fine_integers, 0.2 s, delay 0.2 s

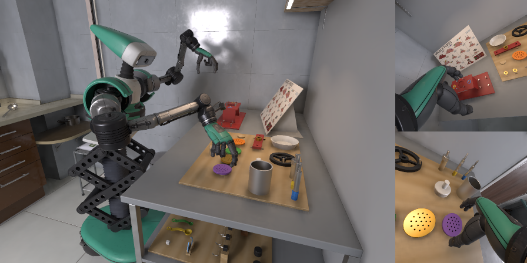R 544 -339 66, 1 0 -100, 71 -70 0, 85, tips 15 -3 125, 23 97 125, 6 97 125, -10 40 66, -22 39 60. L 473 240 330, 5 0 -100, -100 0 -5, 79, tips 15 0 124, 23 -93 125, 6 -94 125, -10 -40 66, -21 -39 60. Base. Camera 488 -1084 447, -5 94 -35, 100 5 0
54443,-33932,6582,-28986,-12083,-100,8550,1517,-350,12461,2346,9707,12525,607,9693,12529,-968,4047,6620,-2165,3949,5983,47279,24015,32962,-21925,21949,-587,7872,1509,2,12426,2342,-9324,12549,591,-9416,12518,-996,-4018,6584,-2121,-3871,5999,0,0,0

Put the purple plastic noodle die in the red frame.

54478,-33929,5815,-28986,-12081,-90,8563,1530,-378,12456,2415,9700,12588,678,9716,12526,-968,4047,6624,-2150,3950,5994,47301,23999,33031,-21926,21952,-591,7901,1503,-13,12426,2340,-9341,12547,588,-9431,12519,-1005,-4018,6563,-2091,-3862,5991,-1,-2,1
